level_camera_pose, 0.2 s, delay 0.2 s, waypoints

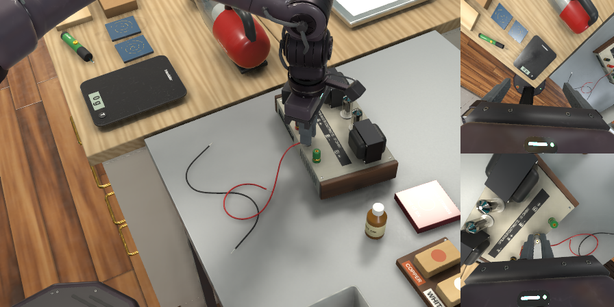R 71 788 745, 0 100 0, -44 0 -90, 13. L -292 523 980, 0 100 0, 87 0 -49, 110. Camera 863, -7 74 67, 100 10 0
R518697436500600500456500410013 L427631495500600500587500451110

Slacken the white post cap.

R517697436500600500455500411028
